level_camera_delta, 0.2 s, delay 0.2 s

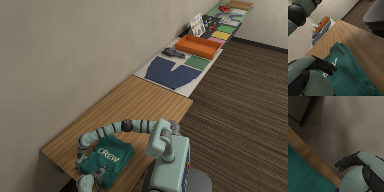R -412 1190 607, 7 99 13, -57 15 -81, 79, tips 12 -7 104, 18 85 106, 3 85 106. L -258 1189 519, 7 99 13, -42 14 -89, 78, tips 12 6 104, 18 -85 105, 3 -85 105. Base. Camera 1302, 0 68 73, 100 0 0

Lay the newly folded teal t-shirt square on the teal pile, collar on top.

R513438514487500507501t500500500i500500500m500500500 L512438514488500507501t500500500i500500500m501500500 B500500500
